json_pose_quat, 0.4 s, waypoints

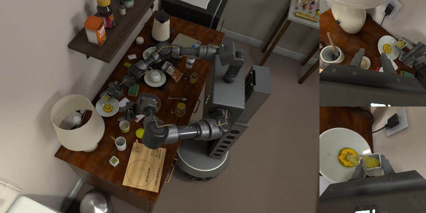R 790 61 96, 71 46 -53, 60 -2 80, 44. L 632 212 184, 71 1 -70, 16 -98 15, 50. Base. Camera 342 865 1458, 4 -51 -86, -98 -18 6
{"right": {"position": [0.790, 0.061, 0.096], "rotation": [0.155, 0.544, 0.684, 0.461], "gripper": 0.044}, "left": {"position": [0.632, 0.212, 0.184], "rotation": [0.037, 0.918, 0.103, 0.382], "gripper": 0.050}, "base": [0.000, 0.000, 0.000]}

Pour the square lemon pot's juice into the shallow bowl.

{"right": {"position": [0.788, 0.065, 0.099], "rotation": [0.240, 0.472, 0.718, 0.452], "gripper": 0.033}, "left": {"rotation": [0.037, 0.918, 0.104, 0.382]}}
